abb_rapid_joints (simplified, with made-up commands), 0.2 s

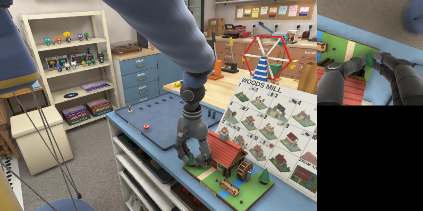R joints 79 93 -111 110 -58 -11 10, 432 -703 50, 1 0 -100, -8 100 0, 12, tips 0 -20 176, 15 14 177, -15 15 177. Torso joints 850. Camera -47 -1036 544, 63 64 -43, 69 -72 -7
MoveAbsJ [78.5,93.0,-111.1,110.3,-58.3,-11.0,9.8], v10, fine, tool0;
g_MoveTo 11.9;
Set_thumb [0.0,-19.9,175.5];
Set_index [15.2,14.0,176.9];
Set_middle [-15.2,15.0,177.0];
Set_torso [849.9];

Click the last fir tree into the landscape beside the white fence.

MoveAbsJ [78.5,93.0,-111.1,110.3,-58.2,-11.0,9.9], v10, fine, tool0;
g_MoveTo 16.6;
Set_thumb [0.0,-23.2,175.7];
Set_index [15.2,16.7,177.1];
Set_middle [-15.2,17.8,177.1];
